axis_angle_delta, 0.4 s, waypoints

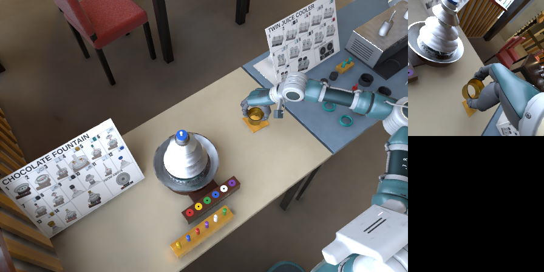R 606 -219 243, 0 0 -100, 87 50 0, 47, tips 15 15 124, 24 75 126, 6 77 125, -10 42 56, -22 42 51. Base. Camera 161 302 1222, 43 -28 -86, -59 -81 -3

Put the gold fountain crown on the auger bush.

position: 3.0 12.8 8.7; rotation: 0.87 -0.37 0.32 0.1; gripper: 3.2; thumb: 0.1 1.5 -0.2; index: -0.1 -0.8 -0.1; middle: 0.0 -0.8 -0.2; ring: 0.0 0.0 0.0; little: 0.1 -0.1 0.1
base: 0.0 0.0 0.0
